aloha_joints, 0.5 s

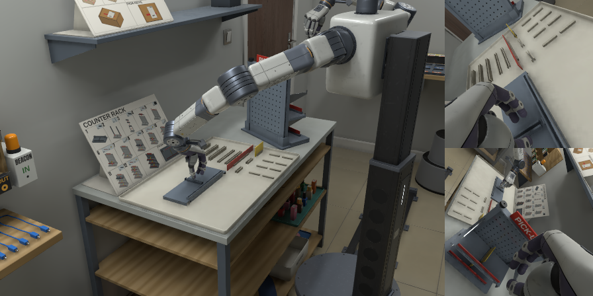R joints 114 83 -91 116 123 -75 -48, 425 -302 469, 20 -2 -98, 17 99 1, 13, tips 15 32 124, 23 61 125, 6 61 125, -10 40 66, -22 39 59. L joints 58 71 -98 67 142 -56 -112, 432 476 63, 0 0 -100, -20 98 0, 26, tips 15 -26 124, 24 -67 126, 6 -67 125, -10 -40 66, -22 -39 60. Torso joints 828. Base. Camera -597 1477 791, 61 -68 -40, -75 -66 -2
[1.012, 1.240, -1.703, 1.175, 2.475, -0.981, -1.950, 0.27, 0.015, -0.026, 0.124, 0.024, -0.067, 0.126, 0.006, -0.067, 0.125, -0.010, -0.040, 0.066, -0.022, -0.039, 0.060, 1.985, 1.448, -1.583, 2.021, 2.140, -1.310, -0.846, 0.14, 0.015, 0.032, 0.124, 0.023, 0.061, 0.125, 0.006, 0.061, 0.125, -0.010, 0.040, 0.066, -0.022, 0.039, 0.059, 0.828, 0.000, 0.000, 0.000]

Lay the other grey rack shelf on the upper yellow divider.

[1.008, 1.238, -1.702, 1.186, 2.472, -0.969, -1.943, 0.27, 0.015, -0.027, 0.124, 0.024, -0.068, 0.125, 0.006, -0.067, 0.125, -0.010, -0.040, 0.066, -0.021, -0.040, 0.060, 1.982, 1.447, -1.584, 2.019, 2.139, -1.309, -0.848, 0.14, 0.015, 0.033, 0.124, 0.023, 0.061, 0.125, 0.007, 0.061, 0.125, -0.010, 0.040, 0.065, -0.021, 0.038, 0.059, 0.828, 0.000, 0.000, 0.000]
